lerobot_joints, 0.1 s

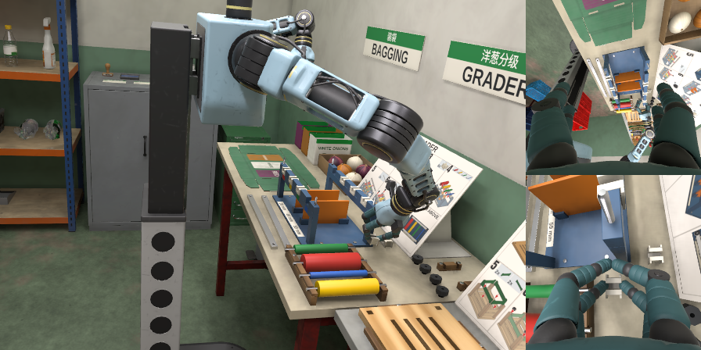R joints 71 41 -110 81 123 -44 21, 443 -111 66, -14 57 -81, 98 -2 -18, 0, tips 19 -8 128, 19 5 126, -19 16 130, -19 -15 130. L joints 139 101 -123 115 -67 104 12, 334 369 360, -8 -38 -92, 98 -21 0, 112, tips 19 66 131, 19 -66 131, -19 -66 131, -19 66 131. Torso joints 813. Base. Camera -126 -1148 620, 22 91 -35, 98 -20 10
{"right_j1.pos": 71.3, "right_j2.pos": 41.3, "right_j3.pos": -110.3, "right_j4.pos": 81.4, "right_j5.pos": 123.4, "right_j6.pos": -44.5, "right_j7.pos": 21.1, "right_grip.pos": 0, "right_thumb_x.pos": 18.7, "right_thumb_y.pos": -8.1, "right_thumb_z.pos": 127.7, "right_index_x.pos": 18.6, "right_index_y.pos": 5.1, "right_index_z.pos": 126.0, "right_middle_x.pos": -18.6, "right_middle_y.pos": 16.2, "right_middle_z.pos": 130.1, "right_ring_x.pos": -18.6, "right_ring_y.pos": -15.0, "right_ring_z.pos": 129.9, "left_j1.pos": 139.1, "left_j2.pos": 100.7, "left_j3.pos": -122.5, "left_j4.pos": 115.1, "left_j5.pos": -66.9, "left_j6.pos": 104.4, "left_j7.pos": 11.5, "left_grip.pos": 100, "left_thumb_x.pos": 18.6, "left_thumb_y.pos": 66.1, "left_thumb_z.pos": 131.0, "left_index_x.pos": 18.6, "left_index_y.pos": -66.1, "left_index_z.pos": 131.0, "left_middle_x.pos": -18.6, "left_middle_y.pos": -66.1, "left_middle_z.pos": 131.0, "left_ring_x.pos": -18.6, "left_ring_y.pos": 66.1, "left_ring_z.pos": 131.0, "t1.pos": 812.8, "forward.pos": 0.0, "left.pos": 0.0, "turn_left.pos": 0.0}

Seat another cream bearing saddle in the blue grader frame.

{"right_j1.pos": 74.6, "right_j2.pos": 42.8, "right_j3.pos": -110.1, "right_j4.pos": 84.3, "right_j5.pos": 123.0, "right_j6.pos": -46.5, "right_j7.pos": 23.7, "right_grip.pos": 12, "right_thumb_x.pos": 18.7, "right_thumb_y.pos": -15.0, "right_thumb_z.pos": 130.6, "right_index_x.pos": 18.6, "right_index_y.pos": 15.1, "right_index_z.pos": 131.1, "right_middle_x.pos": -18.6, "right_middle_y.pos": 15.2, "right_middle_z.pos": 131.1, "right_ring_x.pos": -18.6, "right_ring_y.pos": -15.0, "right_ring_z.pos": 130.8, "left_j1.pos": 139.1, "left_j2.pos": 100.7, "left_j3.pos": -122.5, "left_j4.pos": 115.1, "left_j5.pos": -66.9, "left_j6.pos": 104.4, "left_j7.pos": 11.6, "left_grip.pos": 100, "left_thumb_x.pos": 18.6, "left_thumb_y.pos": 66.1, "left_thumb_z.pos": 131.0, "left_index_x.pos": 18.6, "left_index_y.pos": -66.1, "left_index_z.pos": 131.0, "left_middle_x.pos": -18.6, "left_middle_y.pos": -66.1, "left_middle_z.pos": 131.0, "left_ring_x.pos": -18.6, "left_ring_y.pos": 66.1, "left_ring_z.pos": 131.0, "t1.pos": 812.6, "forward.pos": -0.1, "left.pos": 0.0, "turn_left.pos": 0.0}
